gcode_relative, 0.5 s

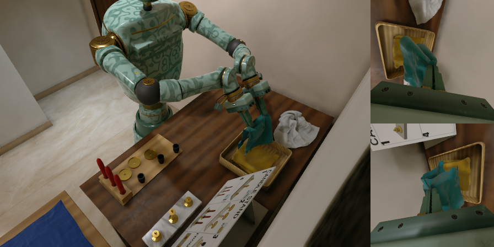R 648 -24 234, 66 0 -75, -75 1 -66, 2. L 655 69 238, 65 -12 -75, 75 0 66, 2. Base. Camera 897 -651 897, -48 50 -72, 74 67 -2

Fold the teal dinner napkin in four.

T1 G91 G1 X73.6 Y-1.5 Z-23.2 A0.1 B-11.3 C-0.1 S0.0
T2 G91 G1 X73.5 Y-0.6 Z-22.1 A0.1 B-10.8 C-0.3 S0.0
